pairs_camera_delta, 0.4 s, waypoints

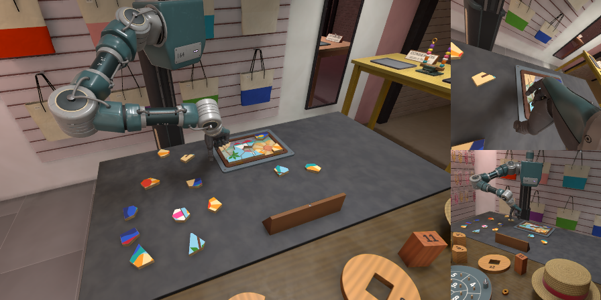R -42 9 846, 1 85 53, 20 -52 83, 42, tips 15 7 124, 15 86 126, 6 43 74, -10 41 66, -22 39 60. Base. Camera 562, -3 -82 -58

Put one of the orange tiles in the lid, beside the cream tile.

position x=-152 y=+51 z=-38 rotation rx=+2.5 ry=+14.5 rz=+9.7 grip=+1 thumb thumb_x=+0 thumb_y=+0 thumb_z=+0 index index_x=+0 index_y=+0 index_z=+0 middle middle_x=+0 middle_y=+0 middle_z=+0 ring ring_x=+0 ring_y=+0 ring_z=+0 little little_x=+0 little_y=+0 little_z=+0 | base forward=+0 left=+0 turn_left=+0.0
